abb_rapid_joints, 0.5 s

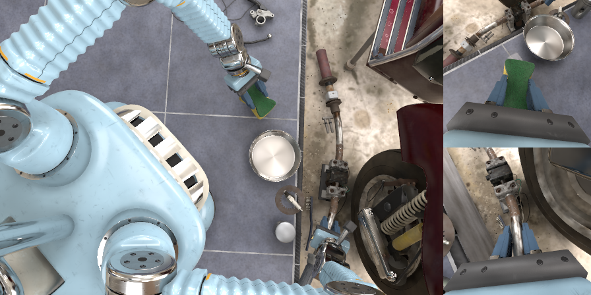R joints 44 67 -12 95 110 26 -4, 445 -460 -26, 47 15 -87, 42 -90 8, 24. L joints -2 76 3 90 49 19 46, 521 -42 67, 2 -60 -80, -100 -3 0, 41. Torso joints 31. Camera 269 -166 1101, 8 8 -99, 74 -67 0
T_ROB_R: MoveAbsJ [44.4,67.1,-11.9,94.6,110.2,26.1,-3.9], vmax, fine, tool0;
T_ROB_R: g_MoveTo 24.4;
T_ROB_L: MoveAbsJ [-1.5,75.6,2.7,89.8,48.7,18.8,46.4], vmax, fine, tool0;
T_ROB_L: g_MoveTo 40.9;
Set_torso [30.9];

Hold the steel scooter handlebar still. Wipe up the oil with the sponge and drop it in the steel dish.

T_ROB_R: MoveAbsJ [44.4,67.1,-11.9,94.7,110.2,26.1,-4.0], vmax, fine, tool0;
T_ROB_R: g_MoveTo 0.0;
T_ROB_L: MoveAbsJ [-9.2,76.6,9.9,94.5,53.5,8.1,49.3], vmax, fine, tool0;
T_ROB_L: g_MoveTo 38.2;
